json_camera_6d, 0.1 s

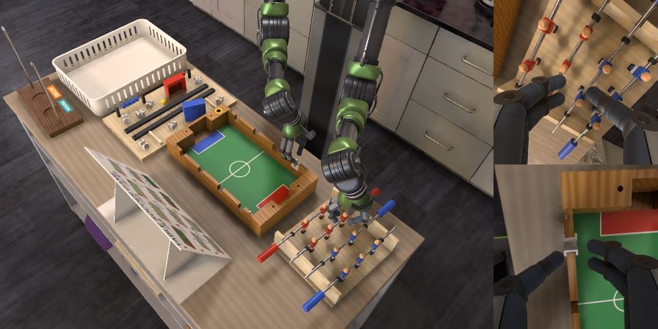R 160 -32 1412, 8 79 61, -70 48 -53, 26, tips 0 -22 145, 12 21 147, -12 21 146. L 276 153 1203, -8 56 83, 92 35 -15, 23, tips 0 21 145, 12 -20 147, -12 -20 147. Base. Camera 2056, 1 -62 -78
{"right": {"position": [0.160, -0.032, 1.412], "rotation": [0.707, 0.389, -0.590, -0.703, 0.480, -0.526], "gripper": 0.026, "thumb": [0.000, -0.022, 0.145], "index": [0.012, 0.021, 0.147], "middle": [-0.012, 0.021, 0.146]}, "left": {"position": [0.276, 0.153, 1.203], "rotation": [0.378, -0.752, 0.540, 0.923, 0.354, -0.154], "gripper": 0.023, "thumb": [0.000, 0.021, 0.145], "index": [0.012, -0.020, 0.147], "middle": [-0.012, -0.020, 0.147]}, "base": [0.000, 0.000, 0.000]}

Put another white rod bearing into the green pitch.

{"right": {"position": [0.127, -0.061, 1.419], "rotation": [0.811, 0.184, -0.556, -0.581, 0.373, -0.724], "gripper": 0.026, "thumb": [0.000, -0.021, 0.145], "index": [0.012, 0.020, 0.146], "middle": [-0.012, 0.020, 0.146]}, "left": {"position": [0.275, 0.152, 1.203], "rotation": [0.378, -0.751, 0.541, 0.923, 0.352, -0.156], "gripper": 0.024, "thumb": [0.000, 0.021, 0.146], "index": [0.012, -0.020, 0.147], "middle": [-0.012, -0.020, 0.147]}, "base": [0.000, 0.000, 0.000]}
